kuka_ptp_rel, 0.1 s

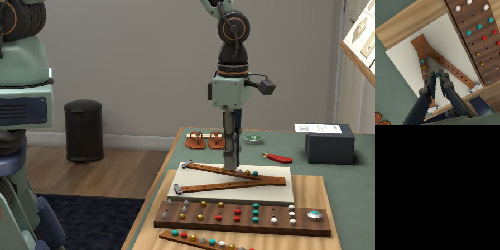R joints 26 39 6 109 -8 32 19, 469 -171 81, 1 -1 -100, -56 -83 1, 11. Torso joints 403. Base. Camera 119 -1340 498, 20 94 -27, 98 -21 0

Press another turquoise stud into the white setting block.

PTP_REL {A1 -2.68, A2 -0.61, A3 -0.73, A4 1.44, A5 0.61, A6 -0.51, A7 3.32}
GRIP(0.0)
